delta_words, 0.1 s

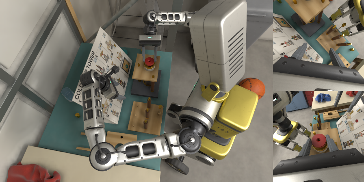R 36 724 554, -3 55 -84, -100 0 4, 49. L -117 744 382, 42 88 20, 42 0 -91, 76. Base. Camera 971, -4 89 45, 100 5 0

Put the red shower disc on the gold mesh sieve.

R down 6 close 10 L right 0 B500500500
